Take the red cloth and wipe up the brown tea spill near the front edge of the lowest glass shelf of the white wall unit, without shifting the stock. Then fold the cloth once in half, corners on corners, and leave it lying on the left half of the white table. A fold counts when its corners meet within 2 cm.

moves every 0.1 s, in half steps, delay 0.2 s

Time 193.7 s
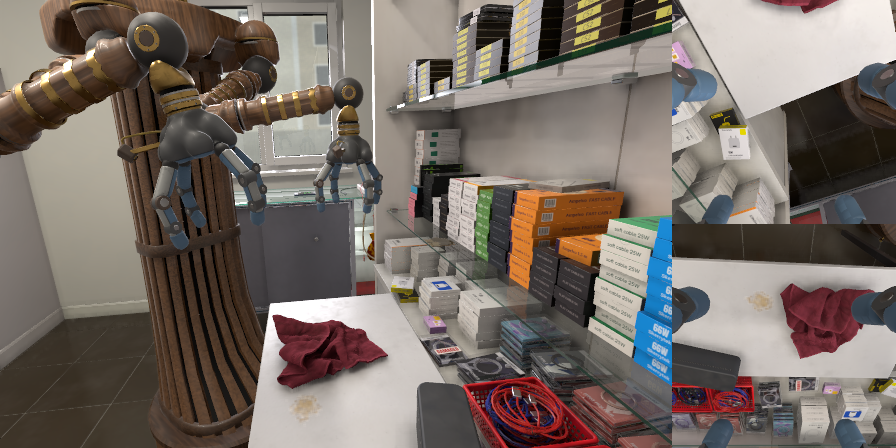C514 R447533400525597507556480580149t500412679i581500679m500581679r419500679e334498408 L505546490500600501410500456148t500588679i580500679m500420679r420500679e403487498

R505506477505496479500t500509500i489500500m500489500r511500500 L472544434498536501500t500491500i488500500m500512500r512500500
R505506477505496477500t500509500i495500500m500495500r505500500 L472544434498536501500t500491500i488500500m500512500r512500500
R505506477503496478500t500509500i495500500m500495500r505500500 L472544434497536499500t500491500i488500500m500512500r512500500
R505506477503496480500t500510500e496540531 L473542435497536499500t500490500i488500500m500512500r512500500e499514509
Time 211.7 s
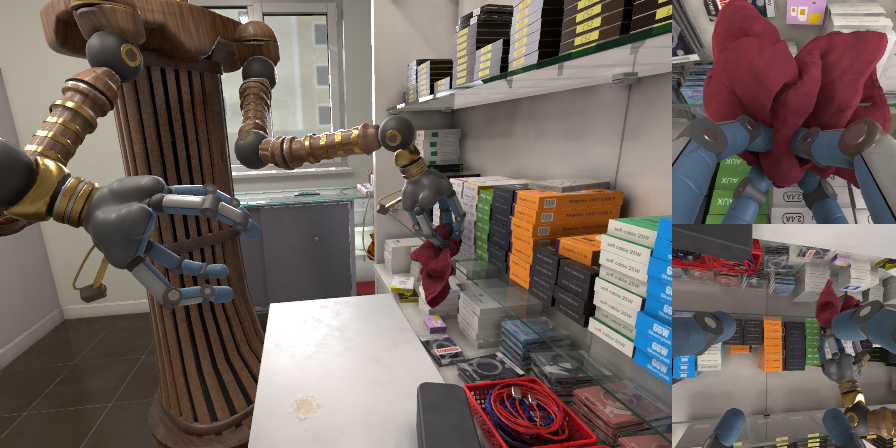C514 R457540373583547531506438578110t500435679i564500679m500564679r436500679e332526430 L563564459545589504430532564015t500517678i521500679m502483680r481502679e439507505

L513500512501500491500
L512502515501500491500
L508502523
L504500535501500496500
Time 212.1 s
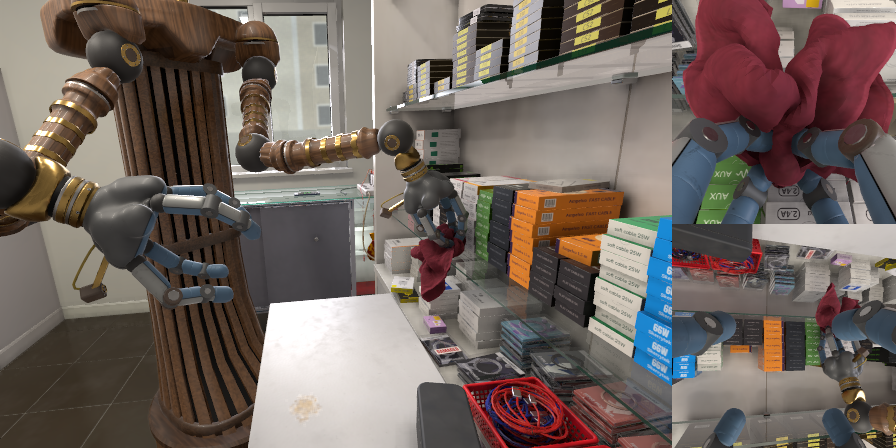C514 R457540373583547531506438578110t500435679i564500679m500564679r436500679e332526430 L567564461551586505432536564014t500517678i521499679m502483680r481502679e439510507

L501500544
L497500550
L494500555
L494500555
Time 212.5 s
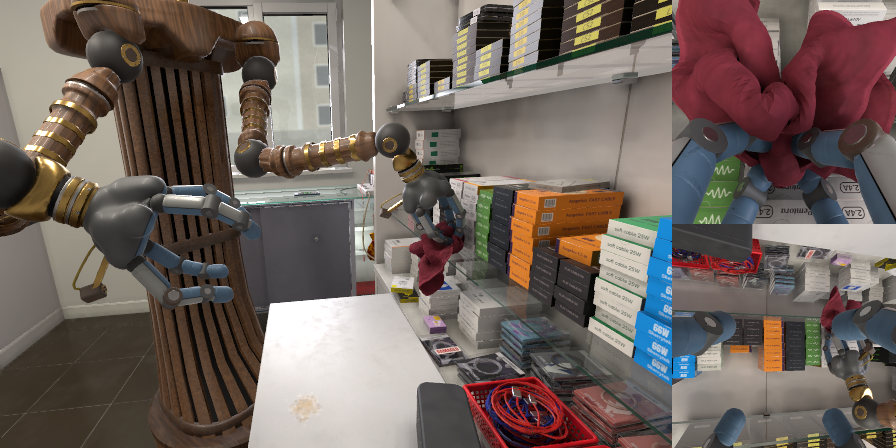C514 R457540373583547532506438578110t500435679i564500679m500564679r436500679e332526430 L567564468553585506433537564014t500517678i521499679m501483680r481502679e437514510

L494502555
L495502557
L495502557
L496500554
